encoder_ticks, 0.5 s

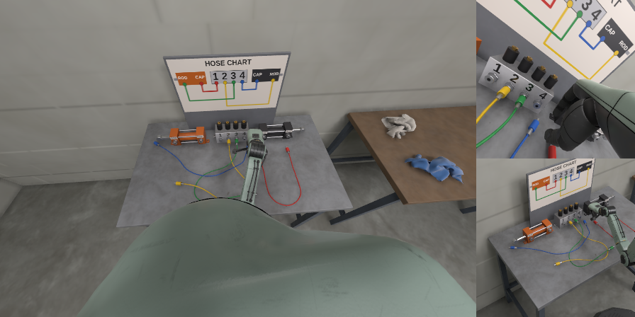R joints 33 8 105 7 -59 -9, 609 -296 97, 27 -14 -95, 86 -41 30, 18, tips 19 30 149, 20 82 150, 8 52 89, -13 48 80. Torso joints 724. Base. Head -20 57. Camera 95 -24 831, 51 -19 -84, -35 -94 0
2426,2137,3244,2127,1378,1951,18,19,30,149,20,82,150,8,52,89,-13,48,80,724,0,0,2048,1818,2701

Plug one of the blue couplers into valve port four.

2511,2204,3162,2410,1262,1458,18,19,30,149,20,82,150,8,52,89,-13,48,80,724,0,0,2048,1818,2701
